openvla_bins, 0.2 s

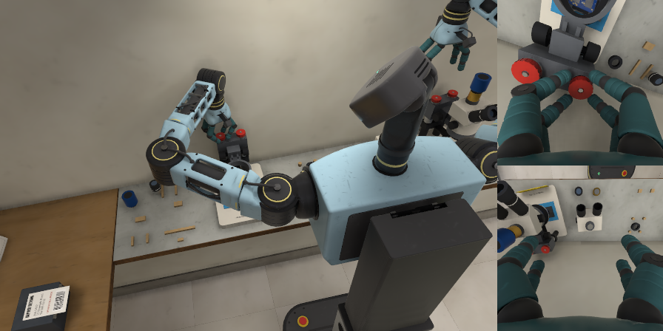R 528 -277 1000, 8 68 73, -98 19 -7, 101, tips 18 -59 131, 19 59 131, -19 59 131, -19 -59 131. L -94 -103 1201, 6 64 77, -86 42 -28, 20, tips 18 18 131, 19 -18 131, -19 -18 131, -19 18 131. Base. Camera 1875, -8 -68 -73

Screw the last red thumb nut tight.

128 128 128 128 128 128 232 128 128 128 128 128 128 128 128 128 128 128 128 128 128 128 124 75 66 46 128 128 128 128 128 128 128 128 128 128 128 128 128 128 128
